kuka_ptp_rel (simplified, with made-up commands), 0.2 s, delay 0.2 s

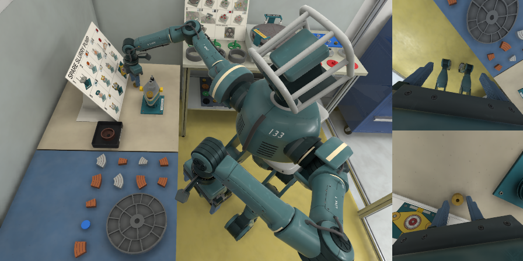R joints 45 106 -69 75 -72 72 -34, 238 -699 32, -1 0 -100, -3 100 0, 41. L joints 111 23 -83 95 -69 103 -104, 413 56 247, 0 0 -100, 0 -100 0, 110. Torso joints 298. Base. Camera 627 235 889, -42 -45 -79, -79 61 8

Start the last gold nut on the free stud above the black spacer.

R: PTP_REL {A1 -0.22, A2 -0.37, A3 -0.50, A4 -0.24, A5 0.14, A6 -0.62, A7 -0.10}
R: GRIP(0.7)
